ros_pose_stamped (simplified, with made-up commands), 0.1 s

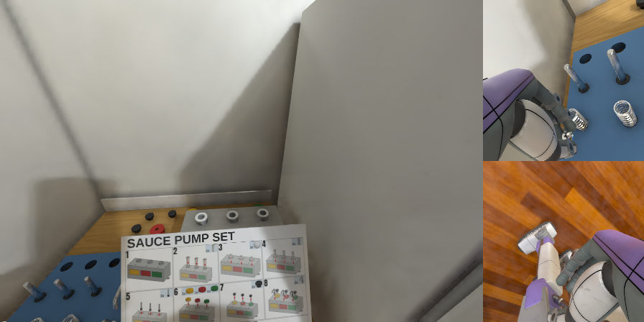R -29 -214 491, 75 43 -50, -60 12 -79, 30, tips 15 25 124, 21 69 125, 4 69 126, -12 70 122. L 186 582 868, 0 0 -100, -73 -69 0, 7, tips 15 -34 124, 24 -57 126, 6 -55 125, -10 -42 56. Base. Camera 172 18 1354, 88 17 -45, 20 -98 0
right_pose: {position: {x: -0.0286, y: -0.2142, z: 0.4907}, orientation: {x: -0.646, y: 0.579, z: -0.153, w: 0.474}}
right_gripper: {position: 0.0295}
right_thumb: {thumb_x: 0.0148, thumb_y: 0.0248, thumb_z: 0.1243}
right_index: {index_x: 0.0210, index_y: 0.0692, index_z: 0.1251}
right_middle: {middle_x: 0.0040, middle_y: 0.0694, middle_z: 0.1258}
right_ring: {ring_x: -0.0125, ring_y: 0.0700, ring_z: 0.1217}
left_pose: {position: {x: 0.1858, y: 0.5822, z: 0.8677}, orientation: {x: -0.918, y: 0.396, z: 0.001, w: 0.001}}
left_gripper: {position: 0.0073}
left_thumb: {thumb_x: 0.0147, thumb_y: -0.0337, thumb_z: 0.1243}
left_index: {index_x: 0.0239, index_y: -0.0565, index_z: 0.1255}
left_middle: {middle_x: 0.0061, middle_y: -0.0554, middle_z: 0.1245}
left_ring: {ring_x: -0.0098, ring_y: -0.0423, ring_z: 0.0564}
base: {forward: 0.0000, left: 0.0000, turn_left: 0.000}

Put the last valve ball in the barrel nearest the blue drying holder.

right_pose: {position: {x: -0.0285, y: -0.2139, z: 0.4907}, orientation: {x: -0.646, y: 0.579, z: -0.153, w: 0.473}}
right_gripper: {position: 0.0296}
right_thumb: {thumb_x: 0.0146, thumb_y: 0.0245, thumb_z: 0.1243}
right_index: {index_x: 0.0210, index_y: 0.0691, index_z: 0.1248}
right_ring: {ring_x: -0.0125, ring_y: 0.0703, ring_z: 0.1218}
left_pose: {position: {x: 0.2346, y: 0.5707, z: 0.8906}, orientation: {x: -0.902, y: 0.431, z: 0.001, w: 0.001}}
left_gripper: {position: 0.0000}
left_thumb: {thumb_x: 0.0164, thumb_y: -0.0484, thumb_z: 0.1195}
left_index: {index_x: 0.0221, index_y: -0.0490, index_z: 0.1227}
left_middle: {middle_x: 0.0055, middle_y: -0.0497, middle_z: 0.1216}
left_ring: {ring_x: -0.0097, ring_y: -0.0415, ring_z: 0.0569}
base: {forward: -0.0001, left: 0.0002, turn_left: 0.000}
